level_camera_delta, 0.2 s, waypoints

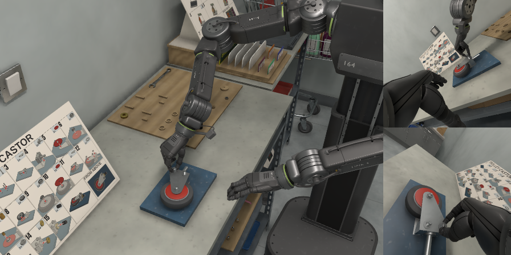R -53 868 925, 0 100 0, -79 0 -61, 2, tips 13 29 104, 13 50 105, 6 38 53, -9 34 48, -18 34 44. L 152 822 761, -29 96 3, 95 29 -11, 81, tips 13 10 103, 18 -89 104, 3 -90 105, -11 -90 102, -24 -88 86. Base. Camera 938, 0 61 79, 100 0 0

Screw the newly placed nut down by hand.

R500500500500500500498t501513496i502487496m500500501r500500500l500501500 L500500500 B500500500
